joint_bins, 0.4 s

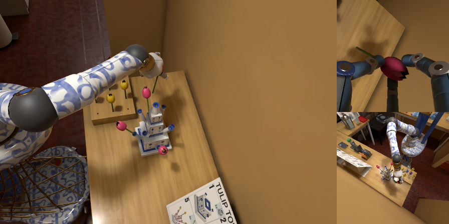R joints 42 60 72 96 -57 37 36, 651 127 1016, 40 42 -81, 90 0 44, 32, tips 0 -24 146, 21 12 147, -21 11 147. Torso joints 584. Base. Camera 478 -503 1794, 19 48 -86, 97 -22 9

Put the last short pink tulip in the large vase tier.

104 127 110 72 134 167 151 30 128 128 128 128 128 128 128 128 128 127 128 128 128
